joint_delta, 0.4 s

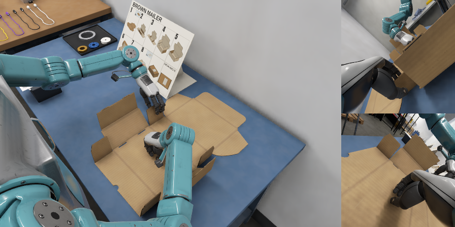R joints 38 13 -51 82 61 -69 -51, 419 4 818, 1 0 -100, -4 100 0, 12, tips 16 33 124, 21 60 125, 4 61 125. L joints 49 22 -34 54 89 -77 -84, 531 151 866, 1 -26 -97, -4 97 -26, 35, tips 15 -22 124, 21 -72 126, 4 -72 125. Torso joints 356. Base. Camera 120 -423 1597, 45 51 -73, 76 -65 0

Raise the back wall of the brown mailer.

R497500499494501504494501t498500500i500501500m500500500 L501499500498500500499484t500493500i500510500m500509500 B500500500
